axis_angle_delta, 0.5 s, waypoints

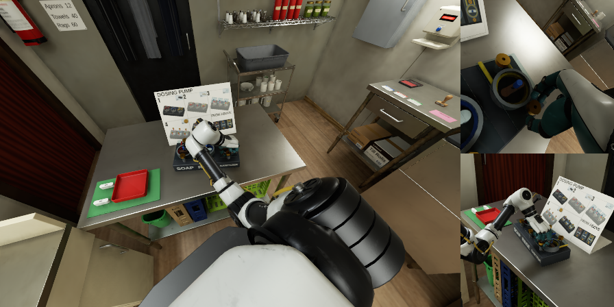R 433 -361 105, 0 0 -100, -14 -99 0, 33, tips 14 23 124, 24 70 125, 6 71 125, -10 40 66, -21 39 59. Base. Head -40 50. Camera 51 -53 682, 49 -41 -77, -64 -77 0

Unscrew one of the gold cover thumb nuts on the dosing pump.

position: 0.0 0.0 0.0; gripper: 1.7; thumb: 0.1 0.9 -0.1; index: -0.1 -0.7 0.0; middle: 0.0 -0.7 -0.1; ring: 0.0 0.0 -0.1; little: 0.0 0.0 -0.1
base: 0.0 0.0 0.0
